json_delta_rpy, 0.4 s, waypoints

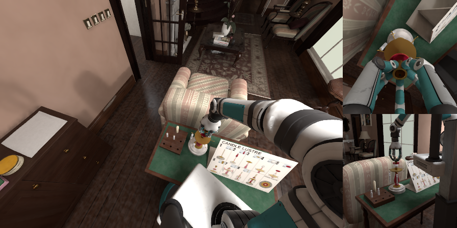R 365 293 1058, 0 0 -100, -99 -11 0, 21, tips 0 -18 146, 17 -5 147, 12 16 146, -11 15 146, -17 -7 146. Base. Camera -5 239 1704, 40 38 -83, 69 -73 0

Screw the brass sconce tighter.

{"arm": {"position": {"x": 1.2, "y": 1.3, "z": 22.3}, "rotation": {"roll": 0.0, "pitch": -0.1, "yaw": -17.3}, "grip": 0.04, "thumb": {"thumb_x": 0.0, "thumb_y": 25.8, "thumb_z": -17.6}, "index": {"index_x": -34.3, "index_y": 10.0, "index_z": -27.8}, "middle": {"middle_x": -20.6, "middle_y": -27.8, "middle_z": -25.6}, "ring": {"ring_x": 19.7, "ring_y": -26.8, "ring_z": -25.6}, "little": {"little_x": 32.0, "little_y": 11.9, "little_z": -25.6}}, "base": {"forward": -0.1, "left": -0.2, "turn_left": 0.0}}
